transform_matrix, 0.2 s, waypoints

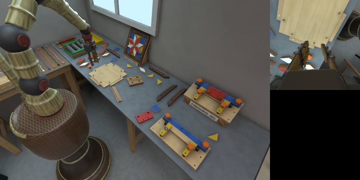R 507 217 123, 1 -1 -100, -94 -35 0, 42. Base. Camera -9 -743 820, 51 48 -71, 68 -74 -1
matrix: 0.348 -0.937 0.007 0.507 -0.937 -0.348 -0.008 0.217 0.010 -0.004 -1.000 0.123; gripper: 0.042
base: 0.000 0.000 0.000

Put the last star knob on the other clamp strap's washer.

matrix: 0.429 -0.904 0.001 0.508 -0.904 -0.429 0.002 0.273 -0.001 -0.002 -1.000 0.120
